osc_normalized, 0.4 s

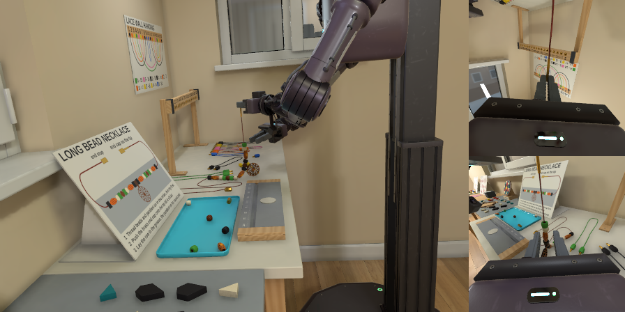R 374 -218 135, 70 69 -19, 70 -71 -1, 25. L 414 -170 277, 70 -71 -2, 71 70 2, 3. Base. Camera 305 1141 417, 11 -96 -24, -99 -9 -8

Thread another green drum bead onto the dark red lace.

[0.003, 0.008, 0.053, 0.019, -0.010, 0.001, 0.55, 0.000, 0.000, 0.000, 0.000, 0.000, 0.000, 1.00, 0.000, 0.000, 0.000]
